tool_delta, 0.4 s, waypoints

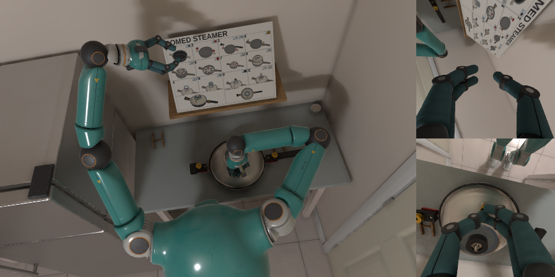R -13 1178 544, 0 100 0, -94 0 -35, 0, tips 0 -5 143, 12 5 144, -12 3 145. L -186 623 694, 77 48 41, -19 -44 88, 26, tips 0 22 146, 12 -21 147, -12 -21 147. Base. Camera 2178, -10 85 52, 99 12 0

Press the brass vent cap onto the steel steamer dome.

R500501496499501500501t500508497i500495498m500495497 L500501499500500500501t500500500i500500500m500500500 B500500500
